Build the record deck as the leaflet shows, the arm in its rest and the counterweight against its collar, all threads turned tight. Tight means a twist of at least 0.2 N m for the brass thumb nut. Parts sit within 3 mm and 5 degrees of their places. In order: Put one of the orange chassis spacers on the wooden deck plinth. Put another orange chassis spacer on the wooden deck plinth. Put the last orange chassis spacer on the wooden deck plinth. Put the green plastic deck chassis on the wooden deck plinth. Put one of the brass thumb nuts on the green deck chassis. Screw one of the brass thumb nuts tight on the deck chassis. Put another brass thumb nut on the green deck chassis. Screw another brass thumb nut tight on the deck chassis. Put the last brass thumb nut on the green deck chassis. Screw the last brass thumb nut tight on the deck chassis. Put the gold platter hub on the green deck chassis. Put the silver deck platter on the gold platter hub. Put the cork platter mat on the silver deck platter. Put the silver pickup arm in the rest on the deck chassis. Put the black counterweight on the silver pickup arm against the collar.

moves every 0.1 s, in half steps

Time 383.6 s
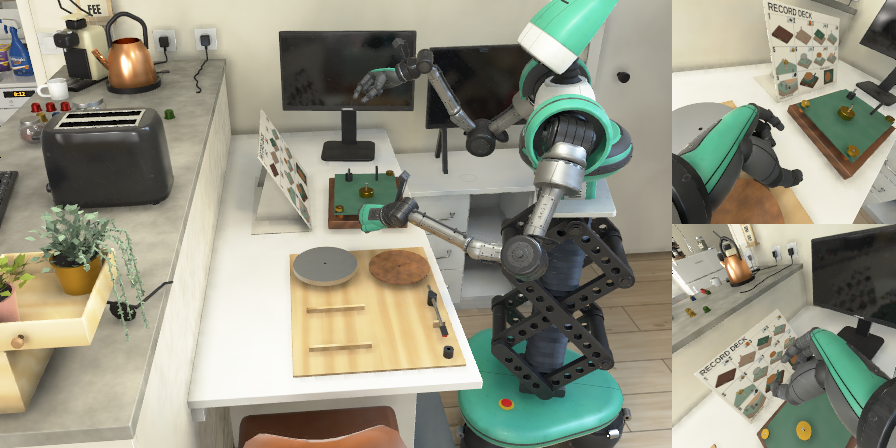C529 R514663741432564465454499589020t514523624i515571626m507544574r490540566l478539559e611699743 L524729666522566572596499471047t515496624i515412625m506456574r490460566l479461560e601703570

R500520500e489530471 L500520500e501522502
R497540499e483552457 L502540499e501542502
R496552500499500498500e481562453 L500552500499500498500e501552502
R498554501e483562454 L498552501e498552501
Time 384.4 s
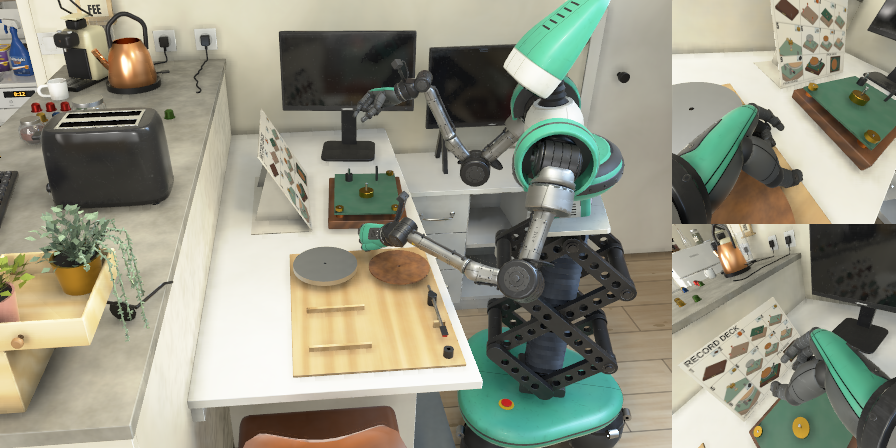C529 R514678741432565465454500589020t514523624i515571626m507544574r490540566l478539559e604719727 L524744666522566571596499471047t515496624i515412625m506456574r490460566l479461560e601720570

R502496499
hold
R503502501500500500500
hold
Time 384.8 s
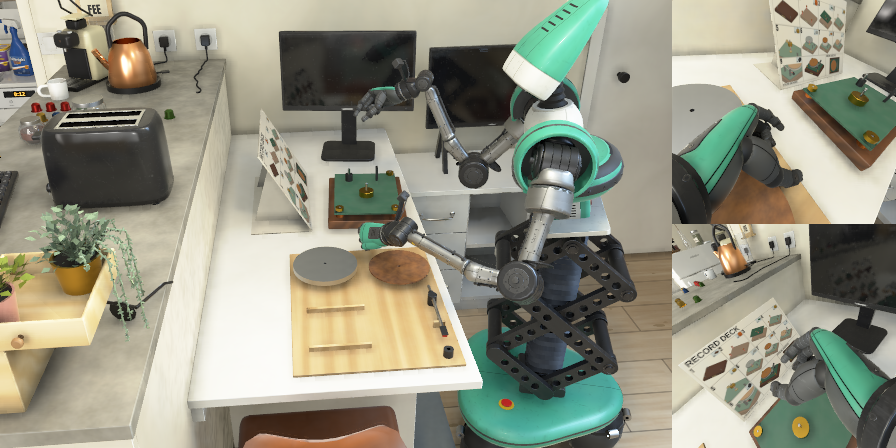C529 R514677741432564465454499589020t514523624i515571626m507544574r490540566l478539559e603719725 L524743666522566571596500471047t515496624i515412625m506456574r490460566l479461560e601720570

R497500499
R496488493502498503500
R493470485505496509500e495492522
R490452473506494513500e491486543
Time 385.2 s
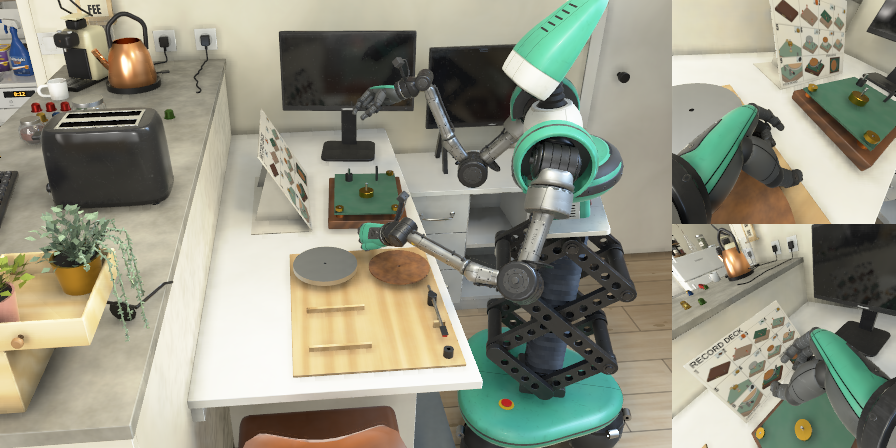C529 R513675739431563465453497588020t514523624i515571626m507544574r490540566l478539559e603718727 L524744666522566572596499471047t515496624i515412625m506456574r490460566l479461560e601720570

R487440461508490516500e488476557
R486432450512488519500e487468567
R488434442512486519500e492458578
R492444437511484517500e495448588
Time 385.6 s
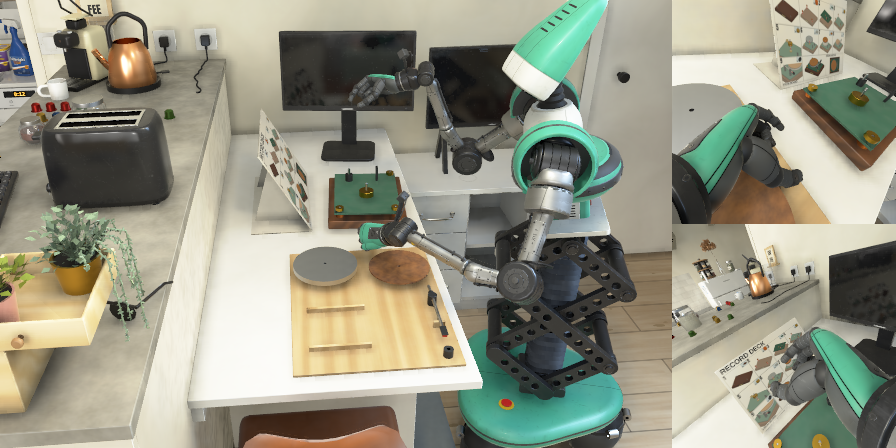C529 R510661730426557465448484584020t514523624i515571626m507544574r490540566l478539559e600711741 L524744666522566571596499471047t515496624i515412625m506456574r490460566l479461560e601720570

R495462439509484511500e501440593
R497486450508486505500e509432595
R500506465504490500500e521428595
R502526487501494494500e532424590
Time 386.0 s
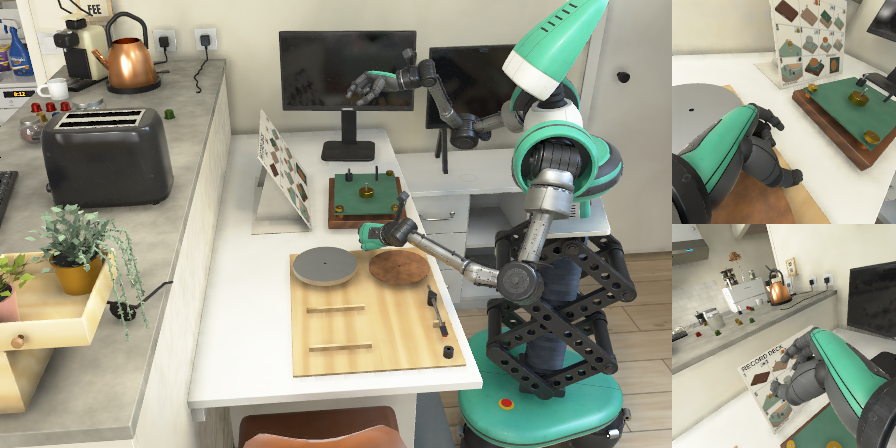C529 R509657719426556462442476578020t514523624i515571626m507544574r490540566l478539559e602697760 L524744666522566572596499471047t515496624i515412625m506456574r490460566l479461560e601720570

R503542512498500489500e543424584
R505552535493504485500e549426576
R508556551489510483500e554432565
R513554563487514482500e554440553
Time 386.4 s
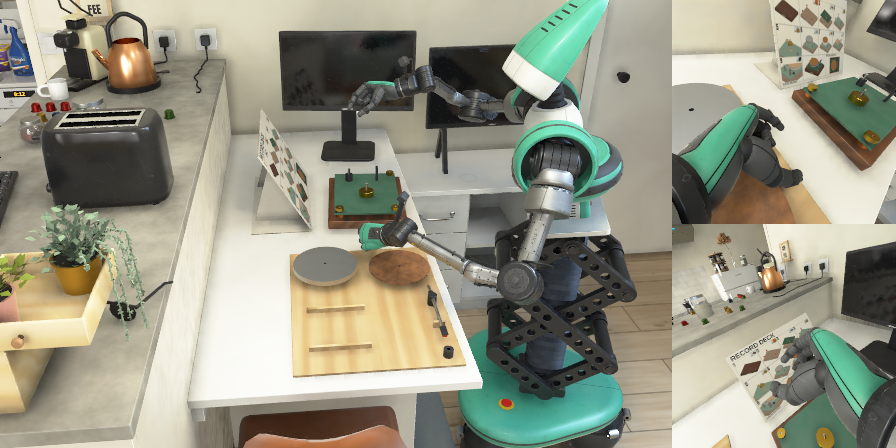C529 R510667725430561462443485581020t514523624i515571626m507544574r490540566l478539559e612682776 L524744666522566572596499471047t515496624i515412625m506456574r490460566l479461560e601720570

R515548566488516484500e552448543
R515542562487516487500e545460531
R514530553489514490500e536470520
R511522538493512493500e528480515
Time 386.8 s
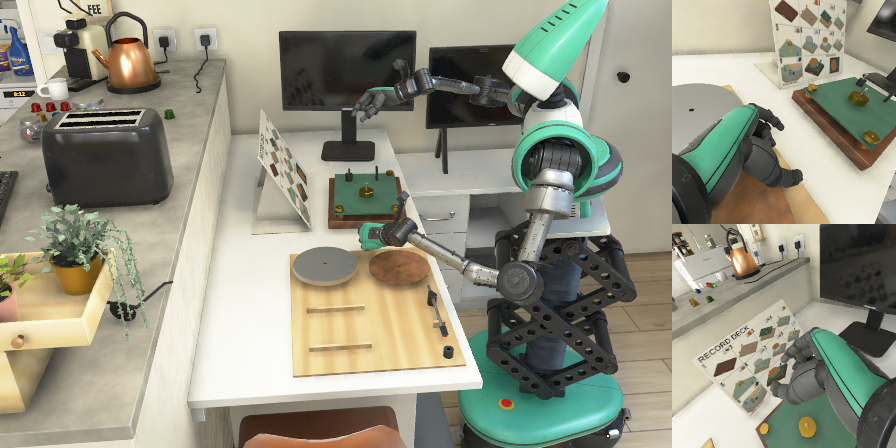C529 R513676738431563464452497588020t514523624i515571626m507544574r490540566l478539559e622673783 L524744666522566571596499471047t515496624i515412625m506456574r490460566l479461560e601720570

R507510519495506496500
R503504505
hold
hold
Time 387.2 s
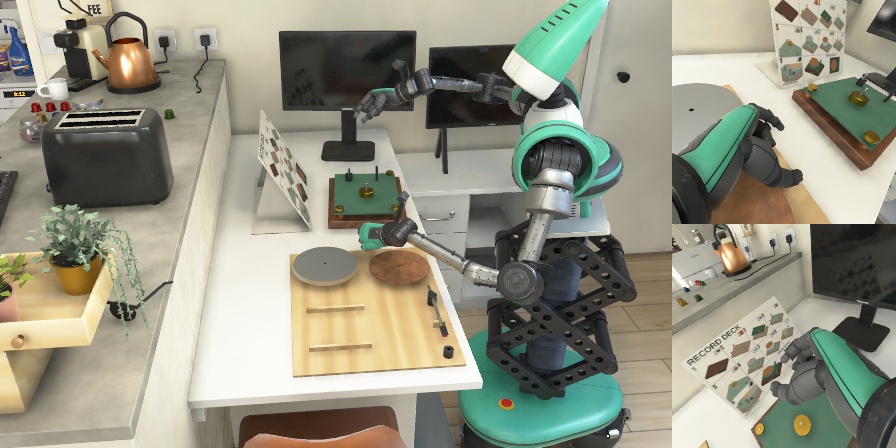C529 R514678741431563465454500589020t514523624i515571626m507544574r490540566l478539559e624672784 L524744666522566571596499471047t515496624i515412625m506456574r490460566l479461560e601720570

R500498500
hold
hold
R500498500
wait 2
R498500489500498500500i500501500 L496498493t500498500i500501500
R494504478502494499500t500494500i500506500 L488494484t500494500i500505500
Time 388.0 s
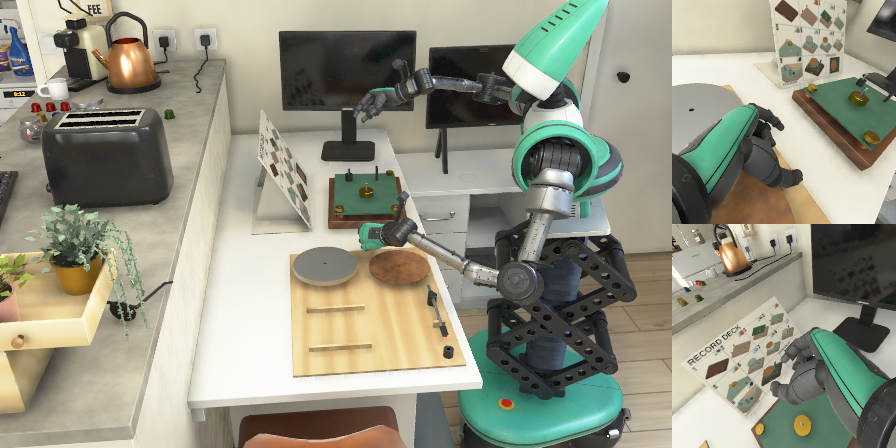C529 R514678740432564464454500589020t514523624i515571626m507544574r490540566l478539559e623672784 L524744666522566571596499471046t515495624i515412625m506456574r490460566l479461560e601720570

R486514459502488499500t500492500i500509500 L473488467500498500500
R479526440502482499500i500507500 L461486451498498501500t500495500i500505500
R474542427502478499500 L452486438498498501500t500496500i500505500
R472554424502476499500e466522479 L444486429498496501500t500496500
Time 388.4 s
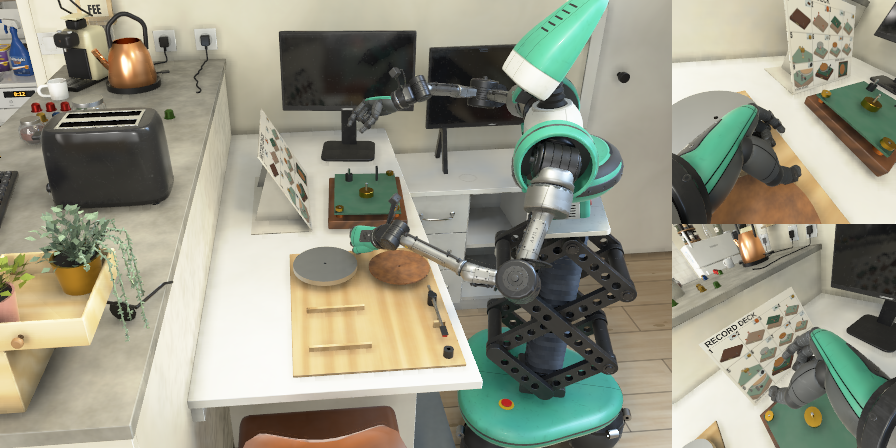C529 R510683729437565457444500583031t514515624i515579626m507544574r490540566l478539559e617676781 L516741656521567571596500472037t515489624i515418625m506456574r490460566l479461560e598717567

R473562422502474499500e466524476 L439488425t500496500i500505500m500500499l500500499
R474568427502474499500e471528476 L439490425498498501500t500499500i500501500m499500500l501500500
R475574429502474499500e473530475 L439494425498496501500t500497500i500505500m500500499
R476574430500474500500 L439498425t500499500i500499500m500500501
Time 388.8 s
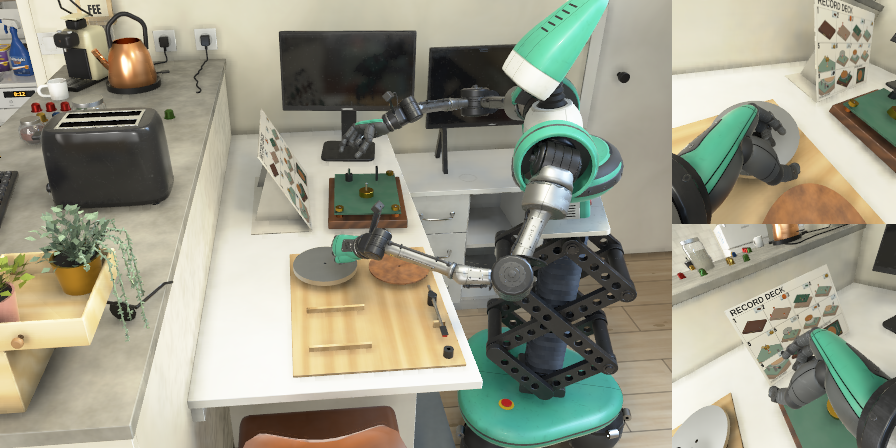C529 R505696714446566448431499572031t514515624i515579626m507544574r490540566l478539559e610681776 L504739642519568571597500474032t515486624i515421625m506456574r490460566l479461559e594713565

R477576432500472500500 L439502425498496501500
R476578435502472499500 L439504425t500501500
R476580435502474499500 L440508426497496499500
R476578435502474499500e470522462 L441510428
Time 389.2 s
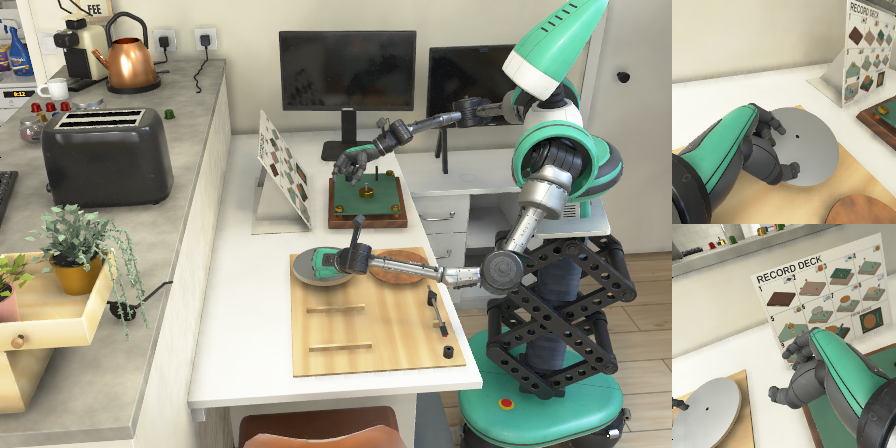C529 R499714698459567438416499554031t514515624i515579626m507544574r490540566l478539559e604688768 L489740624517569571597500477032t515486624i515421625m506456575r490460566l479461560e587710568

R476580435502474499500e468518459 L448514436497498502500
R474578436503474501500e466518453 L457514446497498502500
R475580433502474499500e463518448 L470512462
R475574433502474499500e461510444 L482508478498498501500
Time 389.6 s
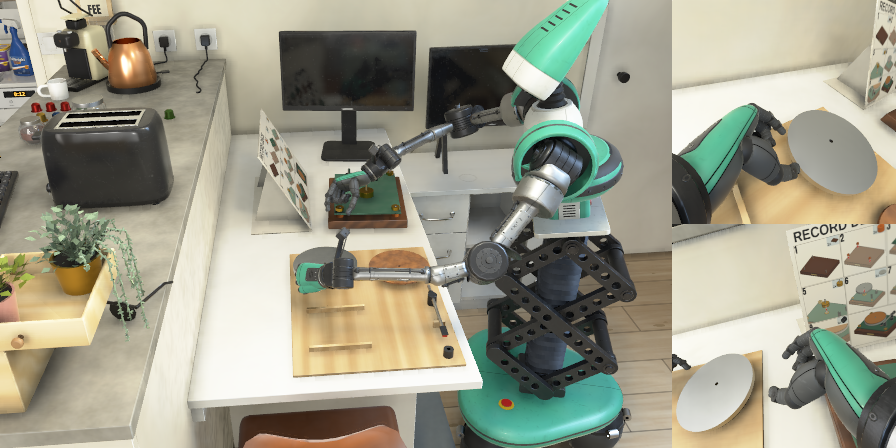C529 R494732683473569432407500537031t514515624i515579626m507544574r490540566l478539559e597692759 L480743612516569570598500478032t515486624i515421625m506456575r490460566l479461560e579706572

R477566436502476499500e460504443 L494506490
R480552444502480499500e464496445
R485534460500486500500e474494457
R490516476e485496472
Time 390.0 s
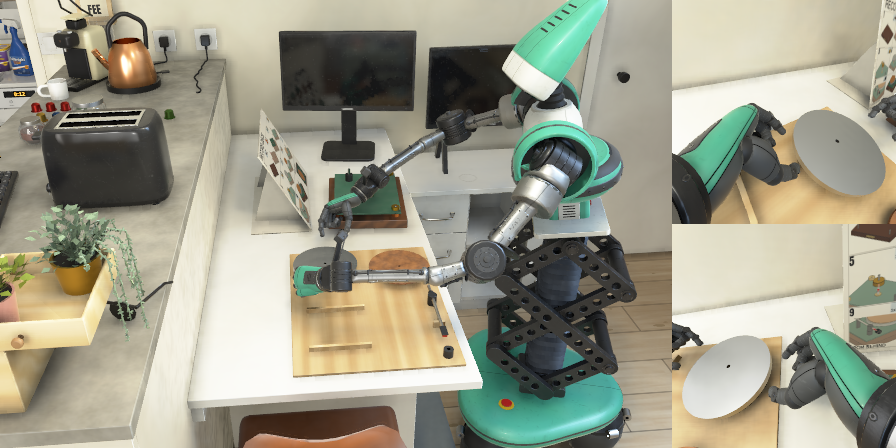C529 R490743671485569429402500522031t514515624i515579626m507544574r490540566l478539559e589692747 L479744611515570570598500478032t515486624i515421625m506456575r490460566l479461560e578706572

R495506491501498502500e494498487
hold
hold
hold
R501508497 L502506503
